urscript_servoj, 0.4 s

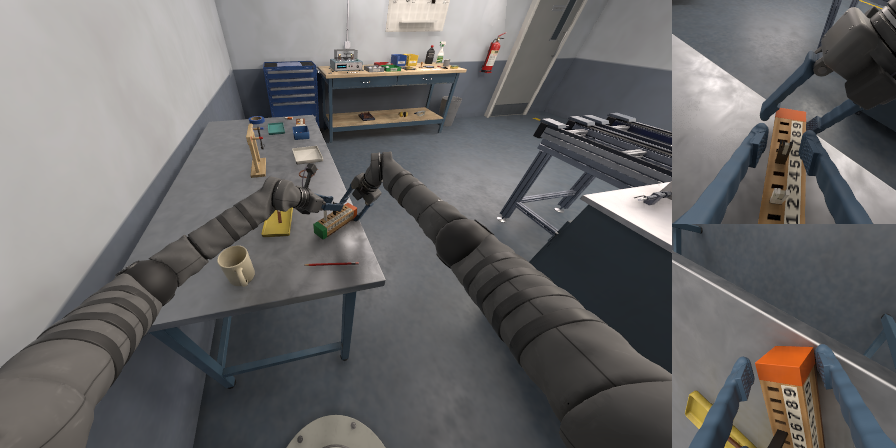R joints 71 3 -54 34 -141 80 44, 784 -43 34, 31 32 -90, -63 -64 -45, 71. L joints 58 26 -58 81 -135 52 -14, 737 21 95, 59 -58 -57, -70 -71 0, 36. Camera 102 2 583, 73 1 -68, 2 -100 0
servoj([1.2418, 0.0543, -0.9433, 0.5921, -2.4690, 1.3944, 0.7670]) # right
rq_move(109) # right
servoj([1.0043, 0.4502, -1.0174, 1.4168, -2.3572, 0.9021, -0.2420]) # left
rq_move(181) # left

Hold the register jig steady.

servoj([1.2287, 0.0585, -0.9411, 0.6064, -2.4724, 1.3767, 0.7771]) # right
rq_move(140) # right
servoj([1.0029, 0.4499, -1.0175, 1.4168, -2.3572, 0.9006, -0.2423]) # left
rq_move(255) # left
